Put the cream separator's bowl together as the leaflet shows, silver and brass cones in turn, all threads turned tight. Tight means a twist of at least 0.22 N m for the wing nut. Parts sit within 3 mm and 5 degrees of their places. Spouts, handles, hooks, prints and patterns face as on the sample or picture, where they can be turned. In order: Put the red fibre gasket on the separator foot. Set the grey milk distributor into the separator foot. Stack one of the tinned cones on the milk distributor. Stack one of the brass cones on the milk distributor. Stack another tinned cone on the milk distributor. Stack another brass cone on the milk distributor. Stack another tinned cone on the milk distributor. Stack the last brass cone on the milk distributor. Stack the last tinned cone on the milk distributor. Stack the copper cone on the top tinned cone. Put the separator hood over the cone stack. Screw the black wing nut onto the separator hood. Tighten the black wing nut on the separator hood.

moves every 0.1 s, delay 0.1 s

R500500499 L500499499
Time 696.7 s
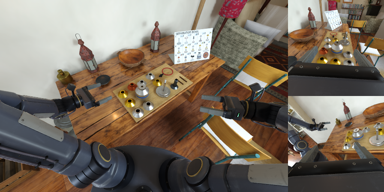C553 R564597316411527538546541578110e583531243 L448618348570527566568503427110e421535272

B501498504
B504492514
B509483528
R502500500 B513475541
B518468554
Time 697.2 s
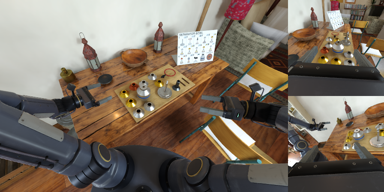C553 R564597316412527538546541578110e583531242 L448618348570527566568503427110e421535273

B521464563
B524459571
B525457575
B526455579
B525457576
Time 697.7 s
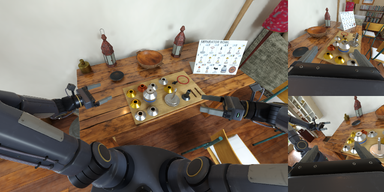C553 R564597316411527538546541578110e581531240 L448618348570527566568503427110e420535274

B524458574
B522461568
B518468555
L498500499 B515474545
B510481532
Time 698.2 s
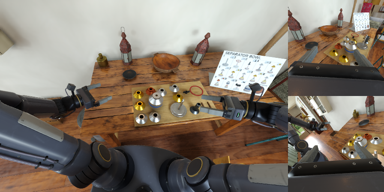C553 R564597316411527538546541578110e581531241 L448618348570527566568503427110e420535273

B505490518
hold
hold
hold
hold
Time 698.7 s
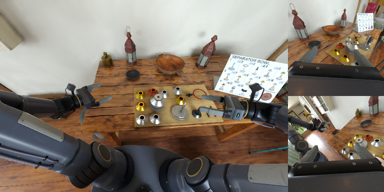C553 R564597316412527538546541578110e583531243 L448618348570527566568503427110e422535272

hold
hold
hold
R508507507497501498460 L509507498495503500460
R518516516494503495460 L519515496491506501460
R528525526491505492460 L526521495487509502460
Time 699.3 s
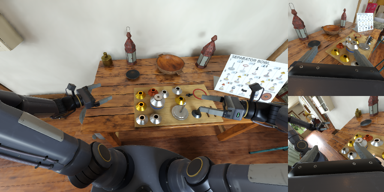C553 R565598317412528538547542578110e584532244 L449619348571528564567501426110e422535273

R533530532490506490500 L529524493485510503500
R535533534490507490460 L529524492485510504462
R536534534490508489460 L529524490485510505500
R537535534490509489460 L528523489486510506500
R537535534491509489460 L528523489486510508500
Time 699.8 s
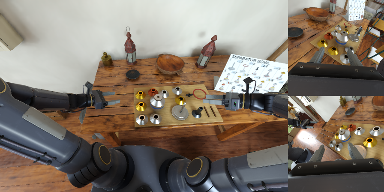C553 R581614333422549540561545565070e594536258 L463631344578546542554485417062e420537279

R536535533492508489460 L527523489487509509500
R536535533493508488472 L527522488488509511500
R536535535494509488500 L527521489490509512500
R535535535495510488500 L527520490492509514500
R534534534495509488500 L528520491494508515500
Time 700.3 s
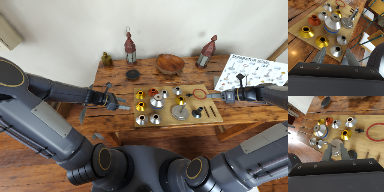C553 R600632351440568542578540548024e601545275 L478643339574566517543473414060e424538288

R534534535496509488500 L531519493496508516500
R533534536497510488500 L535519496499507515500
R533534537498510487500 L540518499503507514500
R532533538499510487500 L545518499507507512500
R530532539500509487500 L546517500509506509500
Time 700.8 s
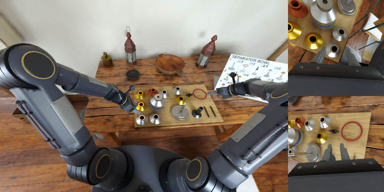C553 R617651370463582544592524531024e603557291 L495653337555584504537480409060e438539299

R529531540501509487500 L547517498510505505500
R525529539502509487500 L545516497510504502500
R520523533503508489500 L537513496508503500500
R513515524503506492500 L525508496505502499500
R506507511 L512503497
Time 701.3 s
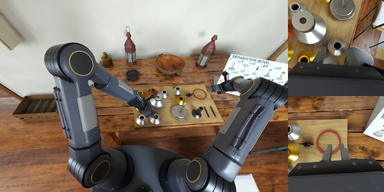C553 R631667390488586549598504517024e601572307 L518662336547587513530498405060e456543309

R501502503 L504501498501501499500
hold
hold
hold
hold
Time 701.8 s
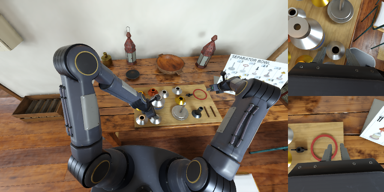C553 R633669393492586551599500514024e600575309 L522663336548586514529500404060e457545312

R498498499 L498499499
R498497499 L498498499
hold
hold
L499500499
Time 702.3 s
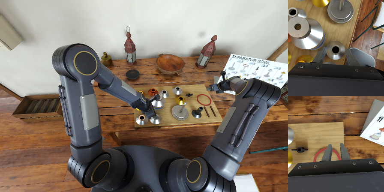C553 R632668393492586551599500514024e600574309 L522663336548586514529500404060e456545311

hold
R495499495 L495497504500499500500
R488499489500501500500 L488491513500498500500
R478498482500502500500 L479485523500497499500
R469498476499503499500 L471479532501497499500
R464499472499503499500 L467477538501496499500
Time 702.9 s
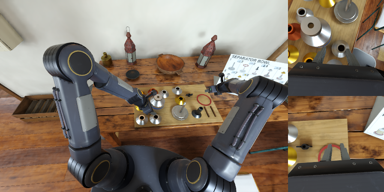C553 R626668388493586551599500513024e599570307 L516659343548586516532500405060e454543309

R463499470499503500500 L466476541500495500500
R469500473500503500500 L470479535500496500500
R476499480500502500500 L477483527500497500500
R486499487 L485490516
R494499495 L494496506501499500500
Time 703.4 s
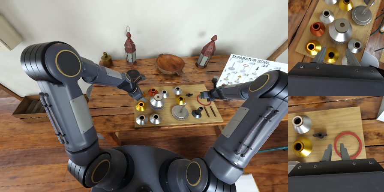C553 R612668376497586551600500508024e595558300 L501649360548586519538500407060e449539303

L498498501
L500499499
hold
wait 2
L501500499
hold
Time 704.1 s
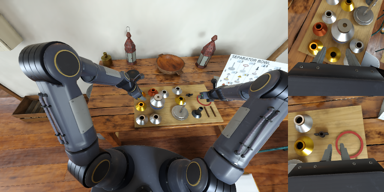C553 R611668375496586551600500508024e595557299 L501648361547586520538500408060e448539303

hold
hold
R499507501
R499516504
R499524506
R500525506
